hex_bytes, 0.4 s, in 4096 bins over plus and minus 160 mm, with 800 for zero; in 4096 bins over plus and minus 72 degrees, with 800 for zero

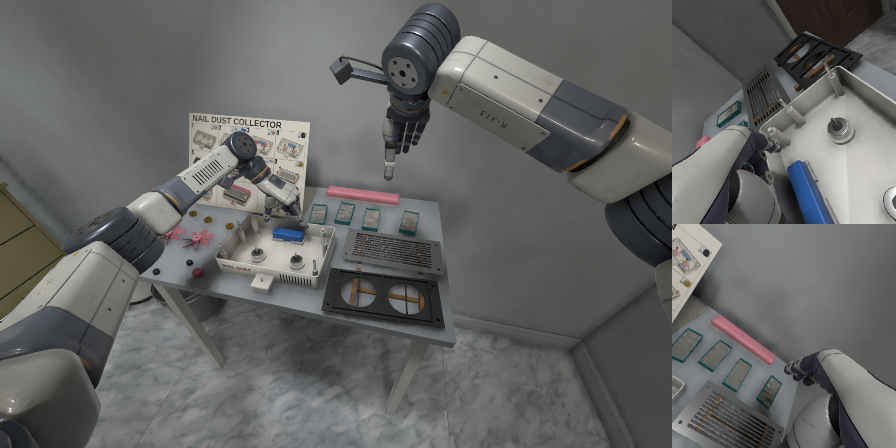R 111 239 480, 0 100 0, 23 0 97, 96, tips 15 -12 123, 21 106 124, 4 106 125, -13 107 122, -28 104 102. L -139 465 558, 0 100 2, -97 0 22, 71, tips 15 12 123, 17 -105 124, 5 -44 79, -10 -40 66, -21 -39 59. Base. Head 13 40. Camera 540, 0 65 76, 100 0 0

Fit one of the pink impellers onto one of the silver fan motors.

80080080080080080000080080080080080080080080080080080080080080080080582477C8008007F26817FF76580F7F48A68168027FE7EF800800800800800800800800800800800
